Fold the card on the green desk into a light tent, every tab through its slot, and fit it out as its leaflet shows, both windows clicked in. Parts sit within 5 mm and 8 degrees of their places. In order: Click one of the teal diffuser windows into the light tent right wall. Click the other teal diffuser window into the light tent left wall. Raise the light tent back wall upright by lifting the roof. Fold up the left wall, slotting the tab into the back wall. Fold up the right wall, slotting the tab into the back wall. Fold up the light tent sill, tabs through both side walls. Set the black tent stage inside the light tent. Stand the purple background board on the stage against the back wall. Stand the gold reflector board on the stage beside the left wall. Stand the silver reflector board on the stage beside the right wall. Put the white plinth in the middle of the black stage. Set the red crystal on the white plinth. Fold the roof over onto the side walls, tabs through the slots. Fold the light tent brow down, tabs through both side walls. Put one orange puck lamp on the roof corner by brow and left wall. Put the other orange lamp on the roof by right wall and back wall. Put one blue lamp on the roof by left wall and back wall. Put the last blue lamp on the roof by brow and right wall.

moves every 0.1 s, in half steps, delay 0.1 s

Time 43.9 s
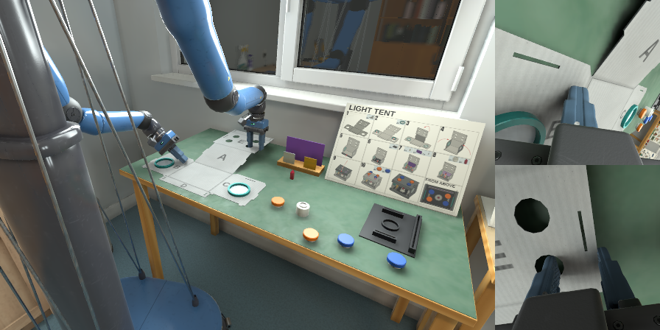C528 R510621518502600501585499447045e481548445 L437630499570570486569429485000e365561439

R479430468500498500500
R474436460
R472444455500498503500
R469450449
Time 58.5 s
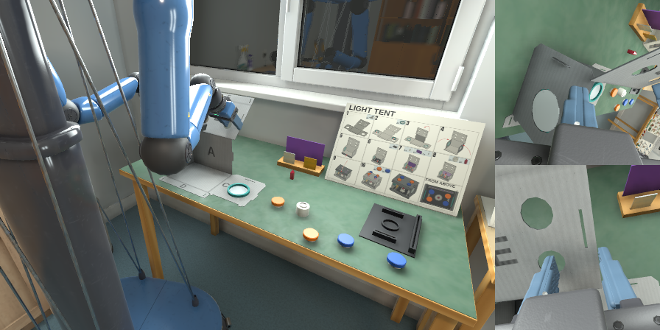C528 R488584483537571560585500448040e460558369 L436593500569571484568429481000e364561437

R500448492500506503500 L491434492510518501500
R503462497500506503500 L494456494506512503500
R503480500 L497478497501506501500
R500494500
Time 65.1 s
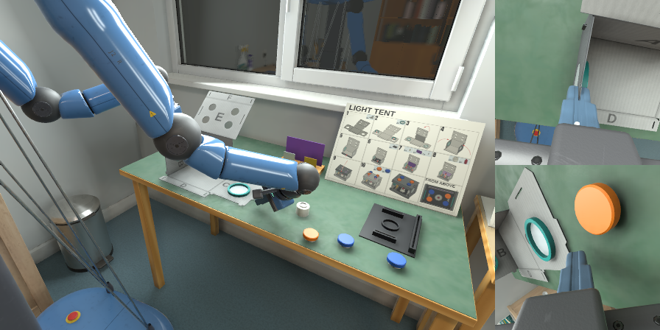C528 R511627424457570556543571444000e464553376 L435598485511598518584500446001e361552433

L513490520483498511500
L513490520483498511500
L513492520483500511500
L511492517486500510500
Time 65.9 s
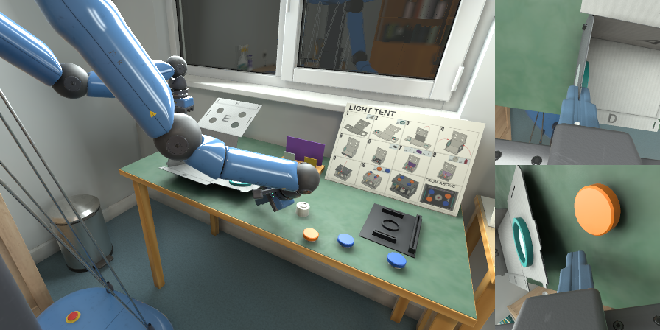C528 R511627424457571556543571444000e464553376 L439594491500600499585500447001e374540445

hold
hold
hold
R492496509
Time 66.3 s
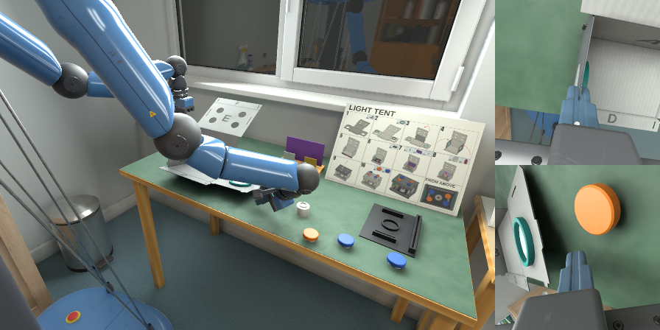C528 R511627424457570556543571444000e464553376 L439594491500600500585500447001e374540445

R482494517497500501500
R476494518
R477496516
R478498515
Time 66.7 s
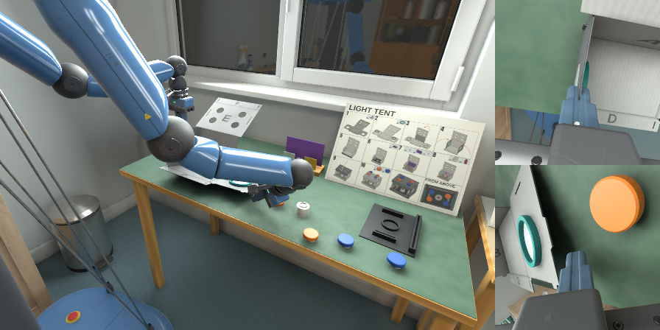C528 R506626427457571555543570443000e459556377 L439594491500600500585500447001e374540445

R482496512
R491484511
R500466512
R498448518
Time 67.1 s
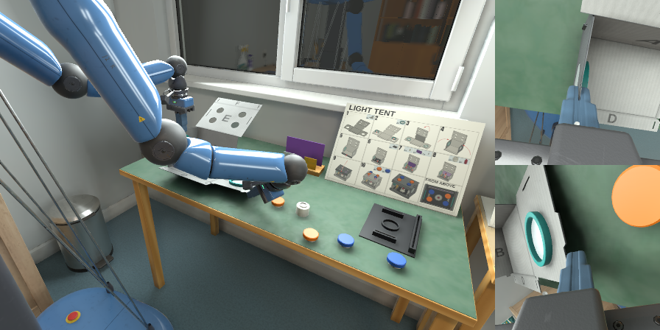C528 R504623430457571555543570443000e456557377 L439594491500600500585500447001e374540445

R493434524
R485432531
R477434535
R467440538
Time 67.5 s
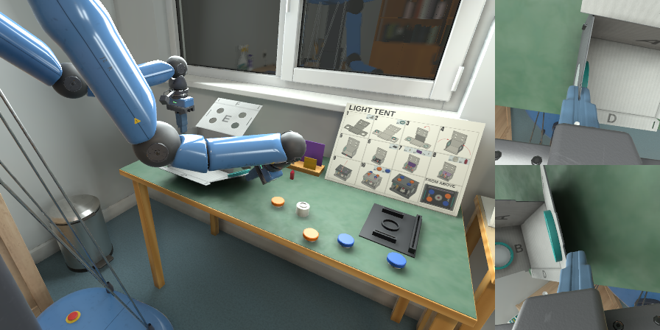C528 R502610435457571555543570443000e452558378 L439595491500600500585500447001e374540445

R461446541
R454454544
R451458545
R445466543
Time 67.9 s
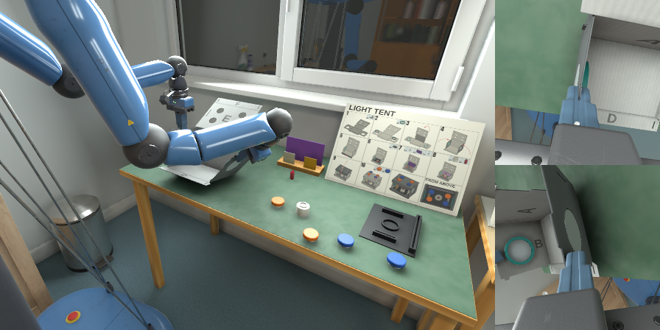C528 R493598445457572555544570443000e447560379 L439595491500600500585500447001e374540445

R444474542
R451484535
R466492526
R482496512
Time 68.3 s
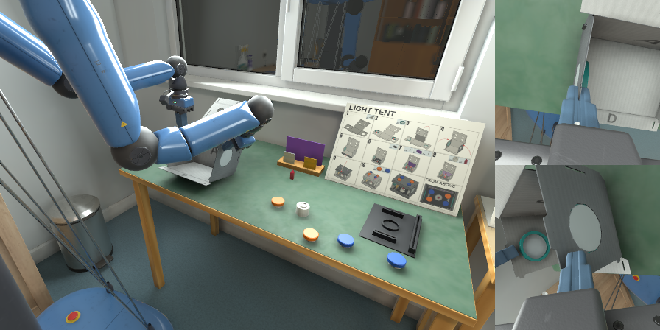C528 R482593453457571555543570443000e440561379 L439595491500600500585500447001e374540445

hold
hold
hold
R496500502
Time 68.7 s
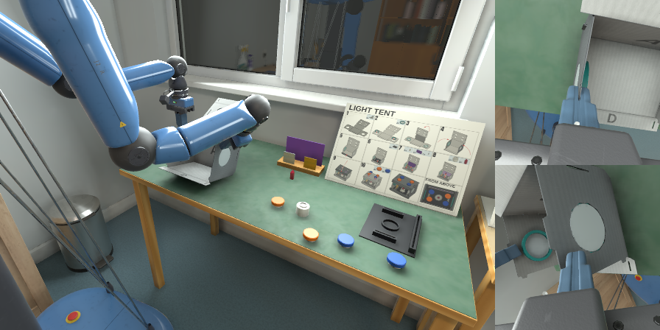C528 R481593454457571555543570444000e439561379 L439595491500600500585500447001e374540445

R491500506
R488500507
R489500505
R493500503
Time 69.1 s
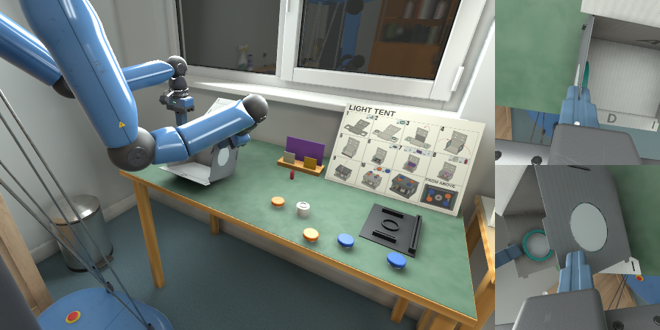C528 R479593455457571555543570444000e439561379 L439595491500600500585500447001e374540445

hold
L500500500500500500500
hold
hold
R499500502
hold
R497500501
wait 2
R499500502
R500496500
R512484493503500499500
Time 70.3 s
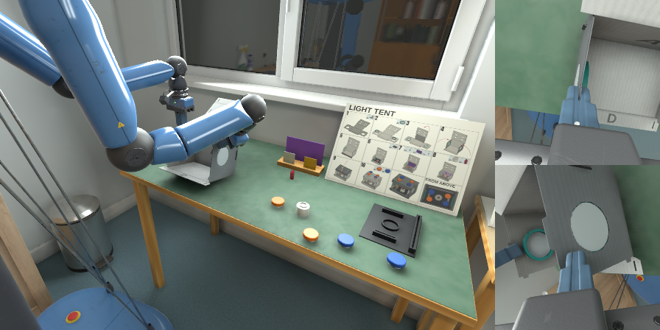C528 R478593455457571555543570444000e438562378 L439595491500600500585500447001e374540445

R520468487507502500500
R509460494518506502500
R489458505531508504500
R471460515536508504500
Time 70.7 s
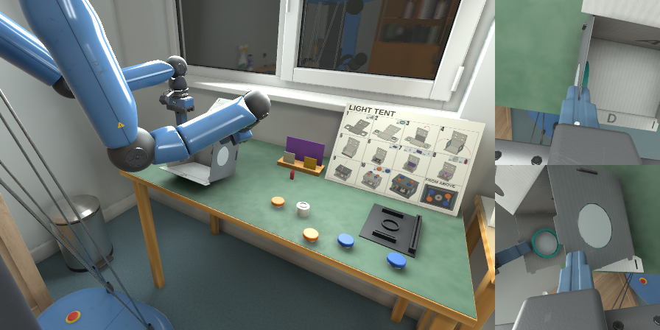C528 R481587454458567561542574448000e438562377 L439595491500600500585500447001e374540445

R462462521538508504500
R450466525538508504500
R442470526537506505526
R436476528538506508500
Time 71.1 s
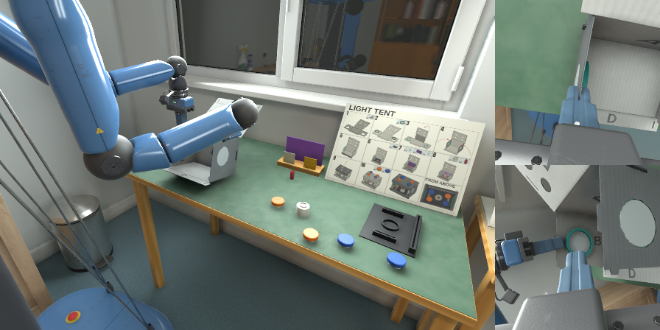C528 R473579458460546579537587468000e428563371 L439595491500600500585500447001e374540445

R430482526538508511500
R426492521533510515500
R425504515529512517500
R425524508525518521500
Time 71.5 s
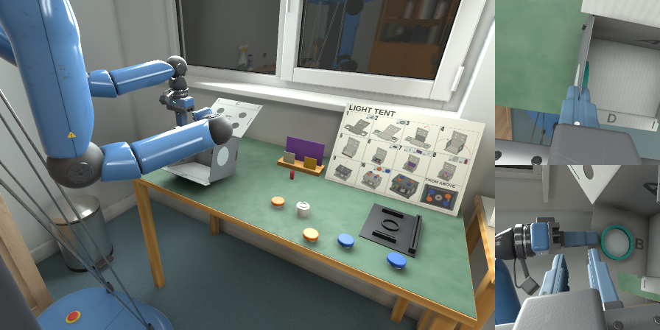C528 R455575464464517592527596493026e413562360 L439595491500600500585500447001e374540445

R431546500517522525500
R439568486506524528500
R450586477495524526500
R462598470486520522500
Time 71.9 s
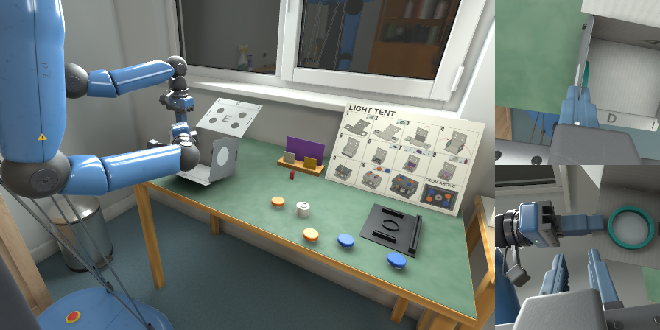C528 R443584464476503597511599500026e407560349 L439595491500600500585500447001e374540445

R470604466481518518500
R475604465479518517500
R477598466477516516500
R481578471482512512500
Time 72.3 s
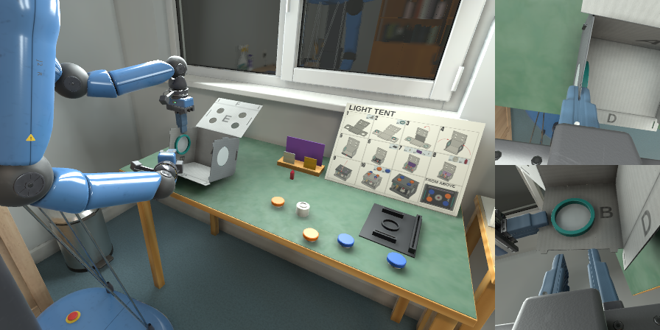C528 R435609456491514599493599485026e408557339 L439595491500600500585500447001e374540445

R487554480487508508500
R492528490492504504500
hold
hold
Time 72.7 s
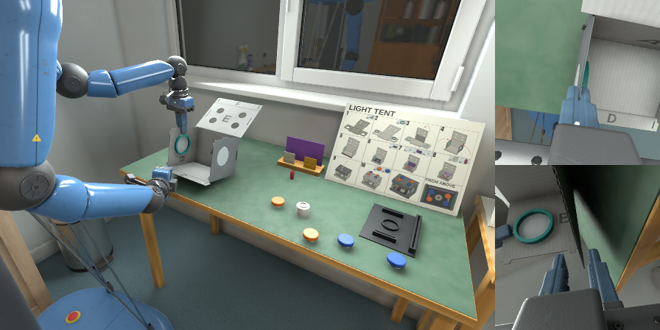C528 R433619452495522597486597478026e409557338 L439595491500600500585500447001e374540445

hold
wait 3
R499498502
hold
hold
